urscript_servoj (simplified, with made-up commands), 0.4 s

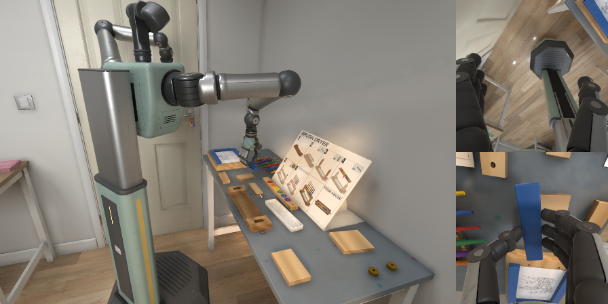R joints 99 52 -119 116 -67 -5 -5, 447 -270 86, 0 0 -100, -92 40 0, 23, tips 0 -21 145, 23 19 146, 0 20 147, -23 20 146. L joints -17 134 41 127 -73 42 -114, 397 277 394, 0 0 -100, 0 -100 0, 126, tips 0 76 145, 23 -74 147, 0 -74 147, -23 -74 147. Torso joints 770. Base. Camera -527 -842 575, 75 55 -36, 60 -80 1
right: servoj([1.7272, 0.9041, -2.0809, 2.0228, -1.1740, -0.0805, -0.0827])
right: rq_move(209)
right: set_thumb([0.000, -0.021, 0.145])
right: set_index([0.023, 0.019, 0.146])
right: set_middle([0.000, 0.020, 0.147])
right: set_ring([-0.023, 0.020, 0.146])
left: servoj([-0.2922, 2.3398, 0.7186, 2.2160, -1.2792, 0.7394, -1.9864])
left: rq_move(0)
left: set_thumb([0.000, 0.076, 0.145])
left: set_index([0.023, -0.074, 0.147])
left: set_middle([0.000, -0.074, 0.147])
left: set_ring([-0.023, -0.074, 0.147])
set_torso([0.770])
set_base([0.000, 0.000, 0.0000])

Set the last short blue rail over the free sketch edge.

right: servoj([1.7489, 0.7496, -2.0781, 1.9736, -1.1601, -0.0276, -0.3960])
right: rq_move(239)
right: set_thumb([0.000, -0.007, 0.139])
right: set_index([0.023, 0.011, 0.144])
right: set_middle([0.000, 0.011, 0.144])
right: set_ring([-0.023, 0.011, 0.144])
left: servoj([-0.2965, 2.3373, 0.7175, 2.2206, -1.2750, 0.7322, -1.9817])
set_torso([0.773])
set_base([0.000, 0.000, 0.0001])
